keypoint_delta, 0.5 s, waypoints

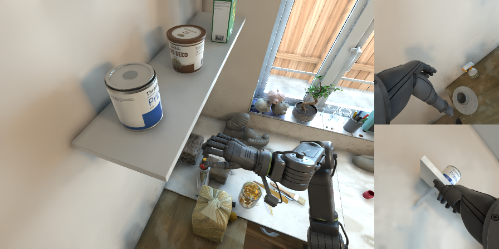R 48 441 272, -73 62 29, -60 -78 15, 0, tips 54 81 67, 19 67 88, 4 71 93, -11 66 89, -26 58 76. L -96 586 -91, 0 100 0, 93 0 -36, 81, tips 13 10 103, 18 -89 104, 3 -90 105, -11 -90 102, -24 -88 86. Camera 2019, -2 74 67, 100 3 0

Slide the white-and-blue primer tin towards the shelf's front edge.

R504460489462440514471435509t500500500i500500500m500500500r500500500l500500500 L500500500500500500500500500
